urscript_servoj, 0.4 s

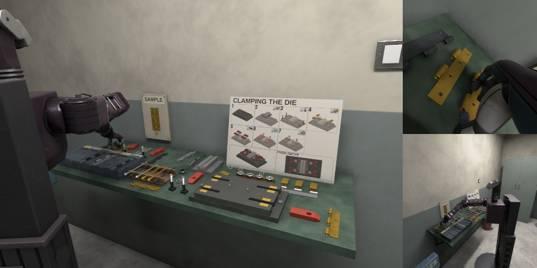R joints 88 5 -121 57 65 -61 98, 646 -37 6, 0 1 -100, 88 -48 -1, 22, tips 13 16 91, 14 63 92, 5 37 62, -8 34 56, -18 33 50. Torso joints 663. Base. Camera -653 -511 469, 96 1 -29, -1 -100 -5
servoj([1.5341, 0.0806, -2.1146, 0.9987, 1.1265, -1.0686, 1.7133])
rq_move(186)
set_thumb([0.013, 0.016, 0.091])
set_index([0.014, 0.063, 0.092])
set_middle([0.005, 0.037, 0.062])
set_ring([-0.008, 0.034, 0.056])
set_little([-0.018, 0.033, 0.050])
set_torso([0.663])
set_base([0.000, 0.000, 0.0000])

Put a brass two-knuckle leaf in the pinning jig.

servoj([1.4732, 0.0893, -2.0313, 0.9649, 1.0489, -1.0922, 1.6847])
set_thumb([0.013, 0.015, 0.091])
set_index([0.013, 0.063, 0.091])
set_middle([0.005, 0.036, 0.062])
set_ring([-0.008, 0.034, 0.055])
set_little([-0.017, 0.033, 0.049])
set_torso([0.665])
set_base([0.000, 0.000, -0.0001])
